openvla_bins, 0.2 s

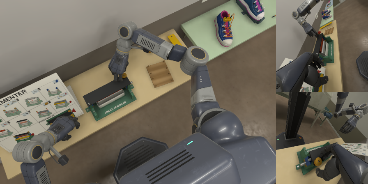R -80 -88 983, -3 32 95, -40 87 -30, 37, tips 15 21 124, 24 73 126, 6 73 125, -10 40 66, -21 39 59. L -283 171 852, -2 32 95, -50 82 -29, 34, tips 15 -22 125, 21 -71 126, 4 -71 126, -12 -72 122, -27 -74 109. Base. Camera 1908, 2 -32 -95

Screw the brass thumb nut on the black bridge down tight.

134 130 129 128 120 106 99 128 128 128 128 128 128 128 128 128 128 128 128 128 128 128 128 128 128 128 128 128 90 128 128 128 128 128 128 128 128 128 128 128 128 128 128 128 128 128 128
